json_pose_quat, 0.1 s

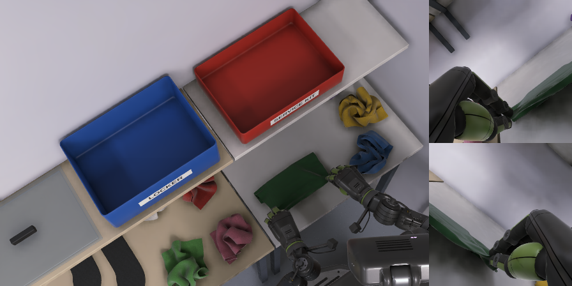R 386 -176 69, 57 8 -82, 81 12 57, 0, tips 17 46 125, 22 56 127, 4 49 126, -12 47 122, -28 49 109. L 387 27 71, 56 -8 -83, -82 13 -56, 0, tips 14 -40 125, 23 -51 126, 4 -51 126, -13 -47 122, -27 -49 109. Base. Camera -11 321 1932, 36 -13 -92, -55 -83 -10
{"right": {"position": [0.386, -0.176, 0.069], "rotation": [0.197, 0.622, 0.723, 0.226], "gripper": 0.000, "thumb": [0.017, 0.046, 0.125], "index": [0.022, 0.056, 0.127], "middle": [0.004, 0.049, 0.126], "ring": [-0.012, 0.047, 0.122], "little": [-0.028, 0.049, 0.109]}, "left": {"position": [0.387, 0.027, 0.071], "rotation": [0.194, -0.622, 0.726, -0.223], "gripper": 0.000, "thumb": [0.014, -0.040, 0.125], "index": [0.023, -0.051, 0.126], "middle": [0.004, -0.051, 0.126], "ring": [-0.013, -0.047, 0.122], "little": [-0.027, -0.049, 0.109]}, "base": [0.000, 0.000, 0.000]}

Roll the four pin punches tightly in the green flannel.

{"right": {"position": [0.382, -0.176, 0.056], "rotation": [0.201, 0.621, 0.722, 0.229], "thumb": [0.019, 0.074, 0.111], "index": [0.019, 0.035, 0.119], "middle": [0.005, 0.040, 0.121], "little": [-0.028, 0.050, 0.109]}, "left": {"position": [0.383, 0.028, 0.058], "rotation": [0.198, -0.620, 0.725, -0.225], "thumb": [0.019, -0.072, 0.110], "index": [0.019, -0.034, 0.119], "middle": [0.005, -0.042, 0.121]}}
